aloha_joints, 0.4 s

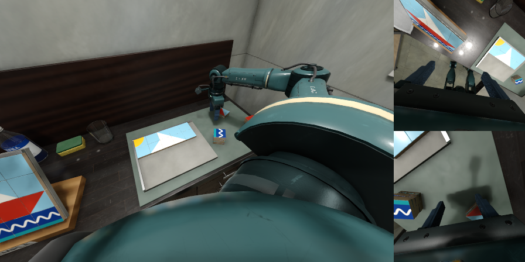R joints 70 79 -80 87 -93 80 -49, 418 -511 61, 0 0 -100, 83 -55 0, 72. L joints 122 27 -94 82 -63 105 -122, 462 122 375, 0 0 -100, 1 -100 0, 110. Torso joints 442. Base. Head -45 46. Camera 87 -57 501, 49 -49 -72, -70 -71 0
[2.131, 0.475, -1.633, 1.424, -1.096, 1.835, -2.137, 1.00, 1.220, 1.385, -1.400, 1.519, -1.629, 1.395, -0.854, 0.66, 0.442, 0.000, 0.000, 0.000, -0.779, 0.803]

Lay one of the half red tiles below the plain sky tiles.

[2.131, 0.475, -1.633, 1.424, -1.096, 1.836, -2.138, 1.00, 1.205, 1.382, -1.375, 1.283, -1.590, 1.395, -1.639, 0.66, 0.442, 0.000, 0.000, 0.000, -0.779, 0.802]
